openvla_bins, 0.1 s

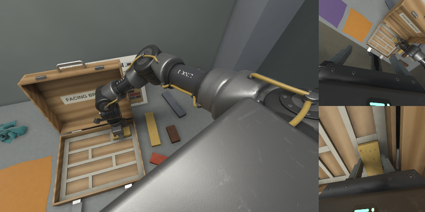R -208 143 809, 0 58 81, -27 -78 56, 50. L -507 -36 273, 0 58 81, 80 -49 35, 110. Base. Head -37 54. Camera 777, 0 -58 -81

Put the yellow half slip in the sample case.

128 128 128 128 128 128 92 128 128 128 128 128 128 255 128 128 128 128 128
